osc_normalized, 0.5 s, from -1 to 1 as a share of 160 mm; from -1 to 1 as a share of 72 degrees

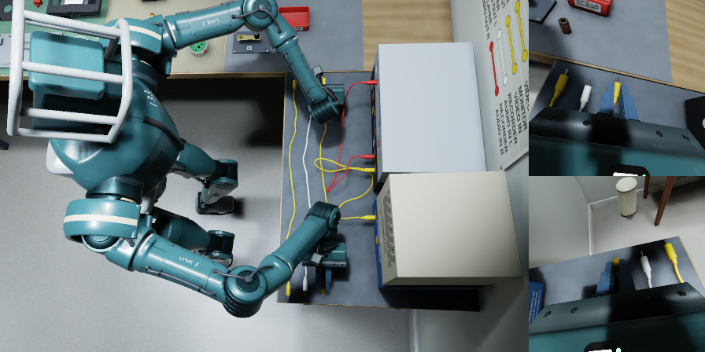R 505 -298 17, -1 -77 -64, -100 0 0, 11. L 506 304 18, 1 76 -65, 100 0 1, 11. Base. Camera 482 -385 1239, -11 30 -95, 99 4 -10

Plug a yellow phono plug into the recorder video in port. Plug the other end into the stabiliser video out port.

[0.020, 0.063, 0.128, 0.000, 0.001, 0.105, 1.00, 0.012, -0.055, 0.162, 0.000, 0.001, -0.116, 1.00, 0.000, 0.000, 0.000]
